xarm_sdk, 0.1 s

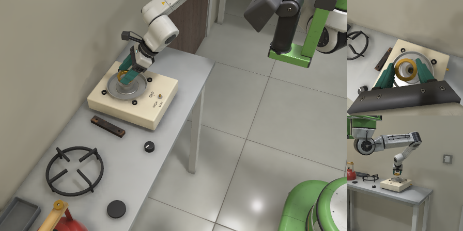R 939 110 148, 54 34 -77, 53 -85 0, 57. Base. Camera 402 950 1109, 24 -59 -77, -92 -39 1
arm.set_servo_cartesian([939.3, 110.3, 147.9, -180.0, -40.0, 32.2])
arm.set_gripper_position(512)
base.move(0.0, 0.0, 0.0)

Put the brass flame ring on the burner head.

arm.set_servo_cartesian([945.2, 98.8, 144.7, -179.9, -40.0, 31.7])
arm.set_gripper_position(425)
base.move(0.1, 0.0, 0.0)
